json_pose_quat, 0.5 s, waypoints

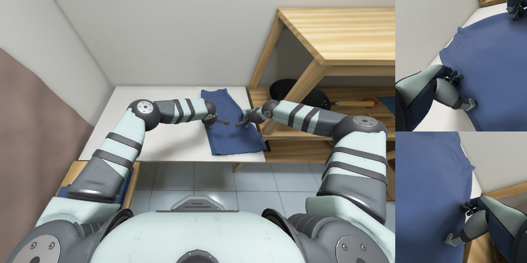R 585 -273 15, 3 -17 -98, 100 5 2, 70, tips 12 -3 104, 17 81 105, 3 80 105, -11 80 102. L 574 -73 16, 1 -8 -100, -100 -3 -1, 57, tips 13 -5 105, 17 -75 106, 3 -76 105, -10 -72 102. Base. Head 0 57. Camera 123 -2 627, 54 0 -84, 0 -100 0
{"right": {"position": [0.585, -0.273, 0.015], "rotation": [0.070, 0.687, 0.722, -0.052], "gripper": 0.070, "thumb": [0.012, -0.003, 0.104], "index": [0.017, 0.081, 0.105], "middle": [0.003, 0.080, 0.105], "ring": [-0.011, 0.080, 0.102]}, "left": {"position": [0.574, -0.073, 0.016], "rotation": [0.025, 0.717, -0.696, 0.034], "gripper": 0.057, "thumb": [0.013, -0.005, 0.105], "index": [0.017, -0.075, 0.106], "middle": [0.003, -0.076, 0.105], "ring": [-0.010, -0.072, 0.102]}, "base": [0.000, 0.000, 0.000], "head": [-0.001, 1.000]}

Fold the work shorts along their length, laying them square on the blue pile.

{"right": {"position": [0.584, -0.273, 0.012], "rotation": [0.070, 0.686, 0.722, -0.053], "gripper": 0.006, "thumb": [0.015, 0.040, 0.097], "index": [0.017, 0.053, 0.104], "middle": [0.003, 0.062, 0.104], "ring": [-0.011, 0.070, 0.102]}, "left": {"position": [0.573, -0.073, 0.015], "rotation": [0.027, 0.717, -0.696, 0.033], "gripper": 0.034, "thumb": [0.013, -0.021, 0.103], "index": [0.017, -0.064, 0.105], "middle": [0.003, -0.068, 0.105], "ring": [-0.010, -0.067, 0.102]}, "head": [0.002, 1.000]}
